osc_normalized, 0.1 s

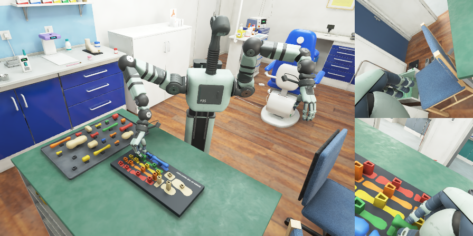R 454 -360 53, 28 31 -91, 75 -66 1, 1, tips 13 30 104, 13 48 105, 5 38 53, -9 37 46. L 436 352 318, 0 0 -100, -100 0 0, 81, tips 13 10 103, 18 -89 104, 3 -89 105, -11 -90 102. Base. Camera 1265 -235 796, -84 4 -54, 1 100 5

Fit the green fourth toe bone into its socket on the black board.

[0.000, 0.000, -0.013, 0.000, 0.000, 0.000, 1.00, 0.000, 0.000, 0.000, 0.000, 0.000, 0.000, 0.000, 0.000, 0.000, 0.000, 0.000, 0.000, 0.000, 0.000, 0.000, 0.000, 0.000, 0.000, -1.00, 0.000, 0.000, 0.000, 0.000, 0.000, 0.000, 0.000, 0.000, 0.000, 0.000, 0.000, 0.000, 0.000, 0.000, 0.000]
